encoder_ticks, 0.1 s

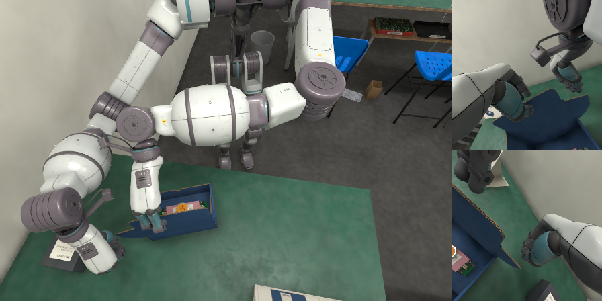R joints 57 44 -11 82 51 -93 -11, 753 -511 201, -24 -6 -97, 94 24 -24, 0, tips 21 49 152, 30 64 155, 6 63 154. L joints 103 -11 -88 79 35 -93 89, 705 -365 306, 21 2 -98, -98 -4 -22, 22, tips 22 -38 153, 30 -80 154, 6 -81 154. Torso joints 516. Base. Camera 897 -195 930, -50 6 -86, 15 99 -2
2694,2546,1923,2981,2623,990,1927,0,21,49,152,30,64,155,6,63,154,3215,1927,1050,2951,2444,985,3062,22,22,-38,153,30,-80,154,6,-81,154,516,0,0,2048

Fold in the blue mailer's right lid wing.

2671,2544,1925,2984,2620,1008,1927,0,21,52,153,30,62,154,6,63,154,3201,1928,1037,2952,2434,994,3073,19,22,-42,152,30,-78,153,6,-79,153,517,0,0,2048
